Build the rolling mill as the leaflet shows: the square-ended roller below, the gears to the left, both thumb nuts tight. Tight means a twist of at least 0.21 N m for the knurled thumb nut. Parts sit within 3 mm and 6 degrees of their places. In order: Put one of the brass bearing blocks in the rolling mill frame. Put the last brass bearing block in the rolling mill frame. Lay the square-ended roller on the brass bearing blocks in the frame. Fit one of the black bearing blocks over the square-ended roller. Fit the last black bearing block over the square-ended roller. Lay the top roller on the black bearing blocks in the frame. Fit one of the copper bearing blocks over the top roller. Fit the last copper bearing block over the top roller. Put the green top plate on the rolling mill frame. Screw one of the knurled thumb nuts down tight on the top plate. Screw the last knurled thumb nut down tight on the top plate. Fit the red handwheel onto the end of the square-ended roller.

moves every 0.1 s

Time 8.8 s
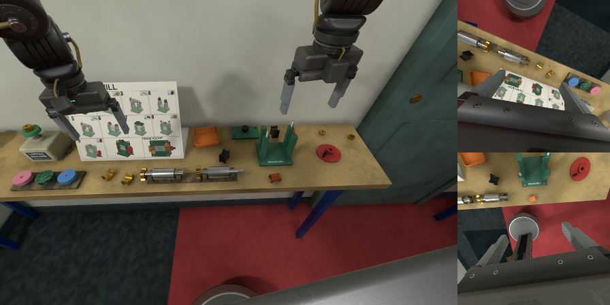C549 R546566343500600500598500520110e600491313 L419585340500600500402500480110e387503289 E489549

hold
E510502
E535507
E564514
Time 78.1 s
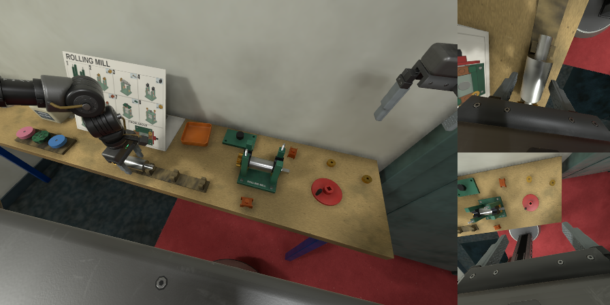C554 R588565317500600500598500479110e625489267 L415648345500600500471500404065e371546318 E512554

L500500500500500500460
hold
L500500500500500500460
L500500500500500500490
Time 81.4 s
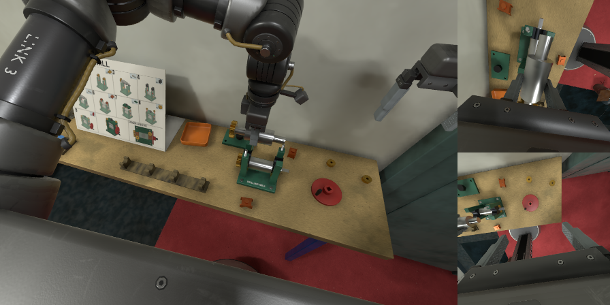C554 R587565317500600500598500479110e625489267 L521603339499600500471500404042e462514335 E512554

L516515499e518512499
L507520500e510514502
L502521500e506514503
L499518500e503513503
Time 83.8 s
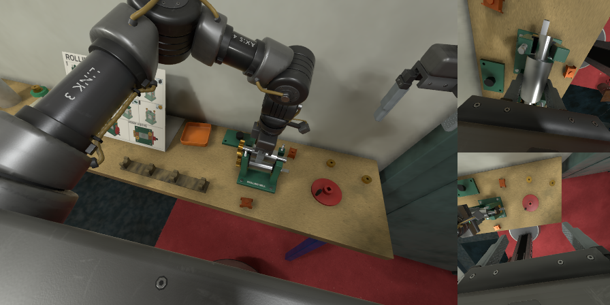C554 R587565317500600500598500479110e625489267 L525625339492600502471500404042e475528335 E512554

L500499499
L500497499
L502496498
L502497498500500499500
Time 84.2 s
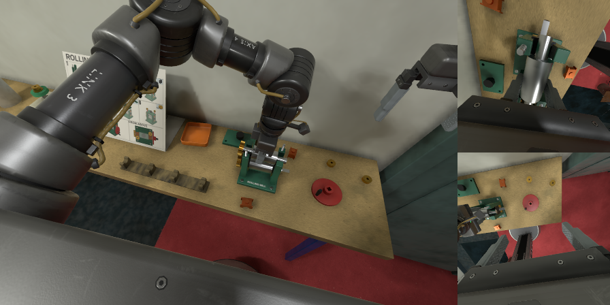C554 R588565317500600500598500479110e625489267 L526626339492600502471500404042e476529335 E512554

L501497499499500497500
L500498499498500495500
L500499499498500494500
L500500499499500495500
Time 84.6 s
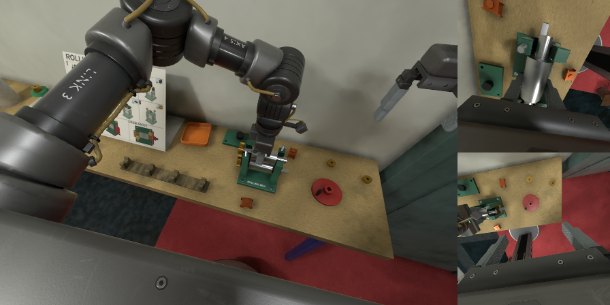C554 R588565317500600500598500479110e625489267 L526627339499600500471500404042e472530337 E512554

L499502499
L499503499
L499504500500500500500
L500503500
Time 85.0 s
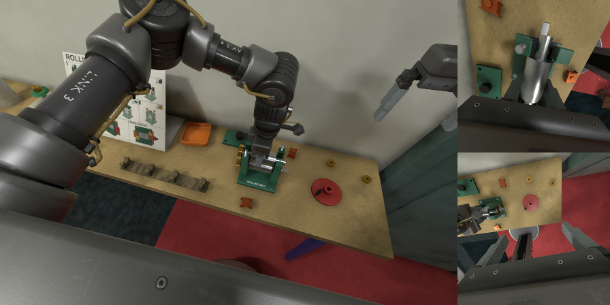C554 R587565317500600500598500479110e625489267 L525630339500600500471500404042e470533338 E512554

L499501499
hold
hold
hold
L500499499500500500511
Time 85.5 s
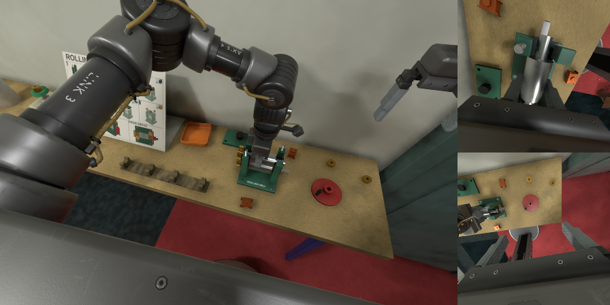C554 R587565317500600500598500479110e625489267 L525630339500600500471500404042e470533338 E512554

hold
hold
hold
R496504500500497500496 L500495500
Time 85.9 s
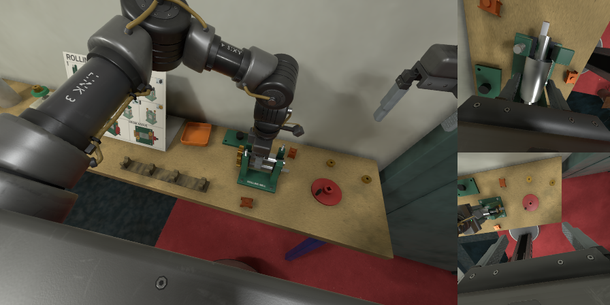C554 R588565317500600500598500479110e625489268 L526630339500600500471500404053e471533339 E512554

R489510499500493500500e494496503 L500484500
R479518498500487500487e489496508 L499470500
R469526496500481500500e487502517 L497460500500499499500
R461534496500475500490e485509527 L492457503499497498500
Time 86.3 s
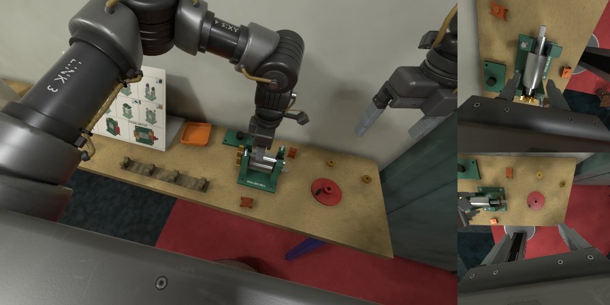C554 R578574316500600500600500501090e621489272 L525617339501600500472500404053e468526338 E512554

R455540496500472500500e480512535 L483459508499493496500
R453542497500470500490e475515539 L470473516498488492500
R452542497500470501500e470517540 L456491523498482488500e426501513
R451542497500470501489e465519540 L446506528498478486497e413514511
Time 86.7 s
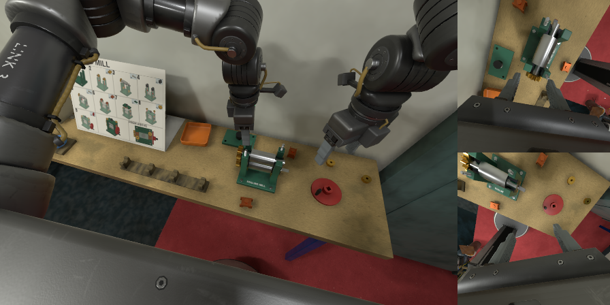C554 R558592314500600500591500543070e610495287 L511608346514599500492501400053e447520341 E512554

R451542496500470500500 L442513530499477484500
R452542495500470500490 L442517530501477484500
R453542496500470501500 L444517530502477485500
R454542495500470501489 L446516529503478486500
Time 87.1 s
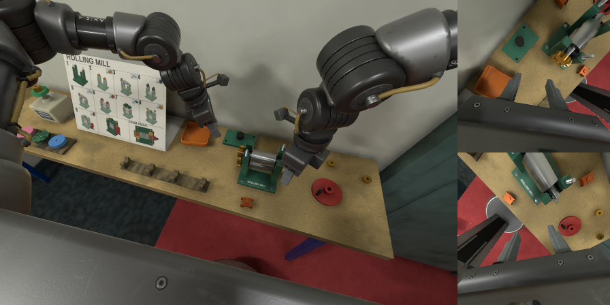C554 R539610312500600499564500577049e593505304 L488615359535593509525500403050e410531340 E512554

R455541496501471501500e450529526 L451514527504480487500
R457540496501472500492 L459515523504483490500
R460537496500474500500 L469518517504487493497
R466533496500478501496 L481519511503492496500e480515489
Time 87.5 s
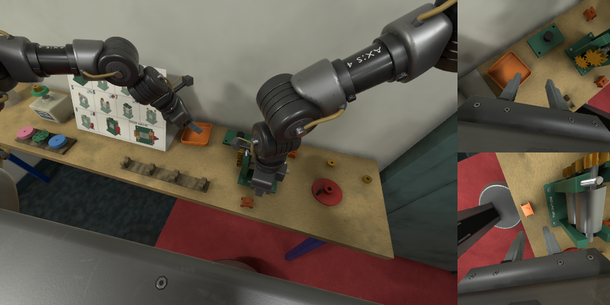C554 R521626311500600500529500596033e573518313 L472622368543587523546500411050e389542331 E512554

R475530498500483501500 L491518505501496498500e491510495
R485527499501489500500 L499512502
R492526499500494500500 L501505500
R497524499
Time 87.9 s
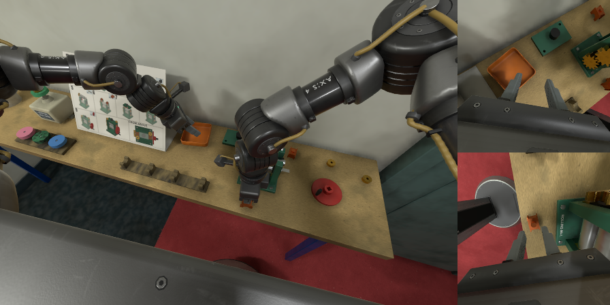C554 R515638310500600499515500599033e562528316 L470626368544587524548500412047e386545330 E512554

R499518500
R501511500
hold
hold
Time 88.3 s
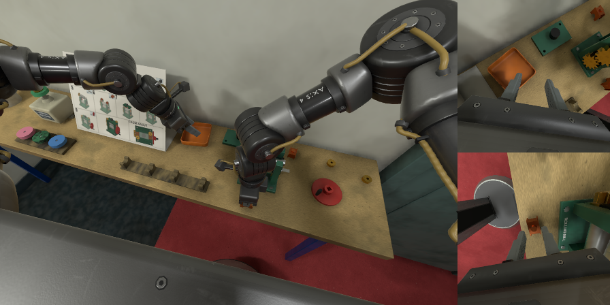C554 R515642310500600500515500599033e562533317 L470626368544587524548500412047e386545330 E512554

R500500500
hold
L500500500
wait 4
L500501500
hold
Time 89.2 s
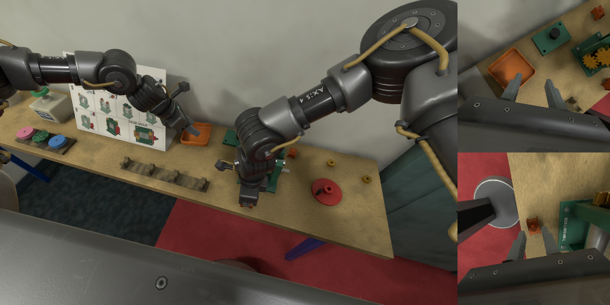C554 R515642310500600500515500599033e562533317 L470626369544587524548500412047e386545330 E512554

L501500500
hold
hold
hold
R500506499501500500500e503509502
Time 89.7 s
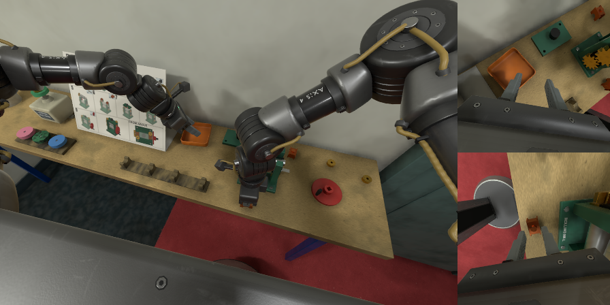C554 R515642310500600500515500599033e562533317 L471626369544587524548500412047e386545330 E512554

R501512499e506519503
R501515500
R501512501
R501507500
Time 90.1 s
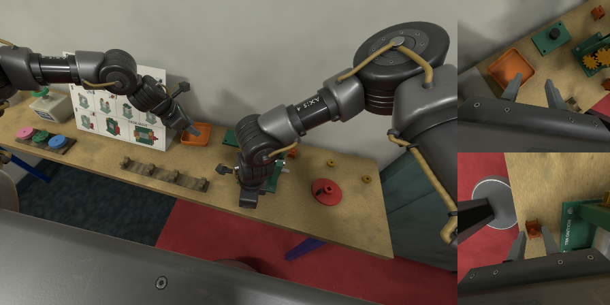C554 R515647310500600500515500599033e563540318 L471626369544587524548500412047e386545330 E512554

hold
hold
R500499500500500500467 L500500500
R500500500
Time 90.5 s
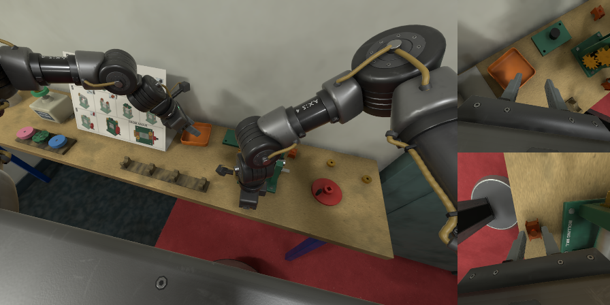C554 R515648310500600500515500599033e563541318 L471626369544587524548500412047e386545330 E512554

R500500500
hold
hold
hold
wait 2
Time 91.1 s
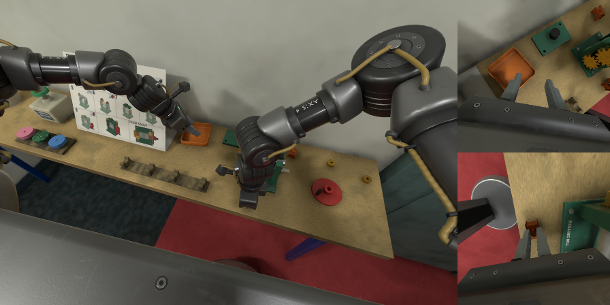C554 R515648310500600500515500599013e563541318 L470626369544587524548500412047e386545330 E512554

R500488500
R500476500
R500465500
R501460500500499500500
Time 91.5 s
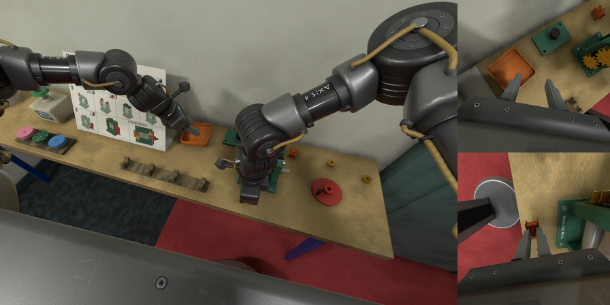C554 R515637310500600501515499599013e564534317 L470626369544587524548500412047e386545330 E512554

R503457502500496500500
R506457505500491500500e513462491
R512458511500481500500e516461488
R518460517500472500500e521463486
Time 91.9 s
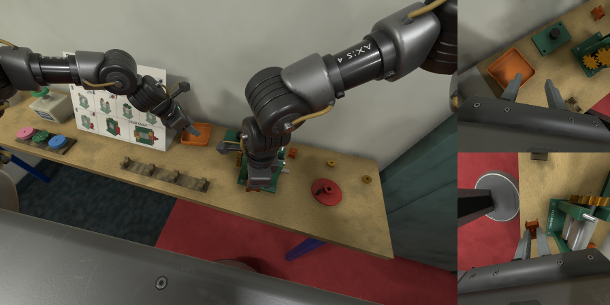C554 R519619313500600501495499600013e569519313 L471626369544587524548500412047e386545330 E512554

R522467521500465500500e524470487
R525473523500460500500e523475487
R527477525500457500500e522479487
R526479524500458500500e519480487
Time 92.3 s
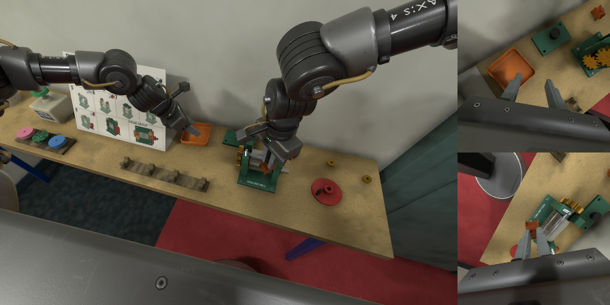C554 R529608323499600500442499581013e579507308 L470626369544587524548500412047e386545330 E512554

R525479524500460500500
R523480522500462500500
R520484518501467500500
R517489515501473500500
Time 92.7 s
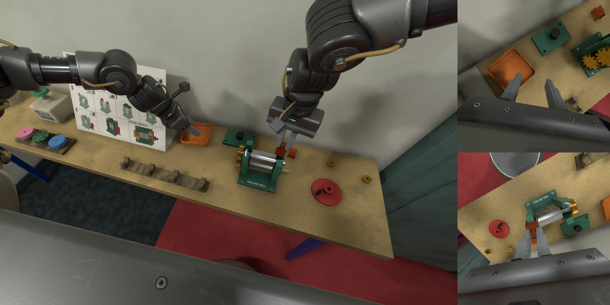C554 R538601332499600500409499542013e585501303 L470626369544587524548500412047e386545330 E512554

R512501511501481499500
R507513507500489499500
R502521503500495500500
R500522501
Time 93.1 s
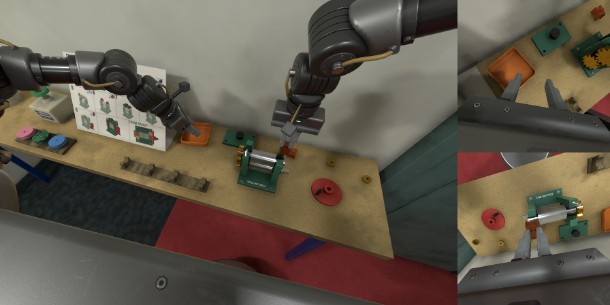C554 R541605335500600500404500529013e586504305 L470626369544587524548500412047e386545330 E512554

R500520499
R501516499
R500509499e497504503
hold
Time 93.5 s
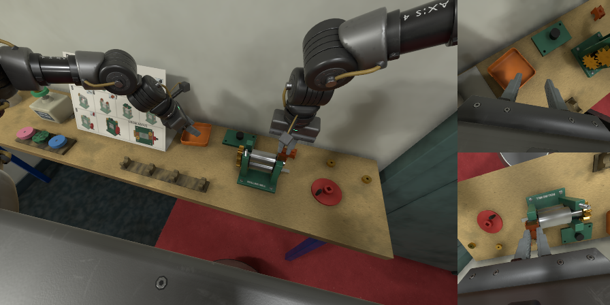C554 R540613334500600500404499529013e585508307 L470627369544587524548500412047e386545330 E512554

hold
hold
hold
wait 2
R500502501500499500500
